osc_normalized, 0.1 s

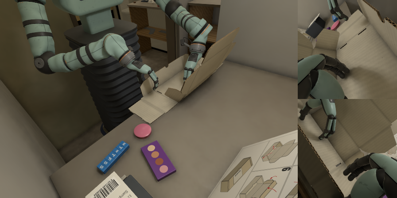R 439 -70 893, 13 4 -99, 94 31 14, 47, tips 12 9 104, 18 69 106, 4 68 105. L 502 106 854, 1 -1 -100, -38 93 -1, 63, tips 12 -2 104, 18 -78 105, 3 -77 105. Base. Camera 895 -400 1286, -63 44 -63, 65 75 -12

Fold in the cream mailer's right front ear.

[0.056, 0.033, 0.004, -0.005, -0.018, 0.001, -0.15, 0.000, 0.000, 0.000, 0.000, 0.000, 0.000, 0.000, 0.000, 0.000, 0.000, 0.000, 0.000, 0.000, 0.000, 0.000, -0.73, 0.000, 0.000, 0.000, 0.000, 0.000, 0.000, 0.000, 0.000, 0.000, 0.000, 0.000, 0.000]
